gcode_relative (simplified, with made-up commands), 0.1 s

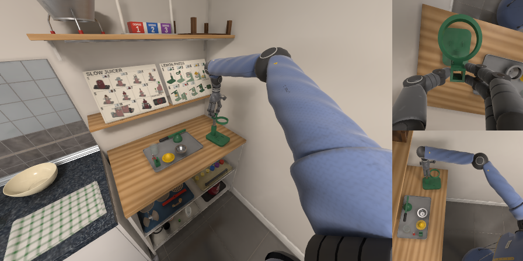R 985 -451 1088, -6 -2 -100, -49 87 2, 27, tips 0 -25 176, 15 24 177, -15 24 178. Base. Camera 143 -33 1591, 78 -24 -58, -30 -96 0

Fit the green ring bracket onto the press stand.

G91 G1 X0.5 Y-0.7 Z-4.7 A0.0 B0.0 C0.0 S11.8
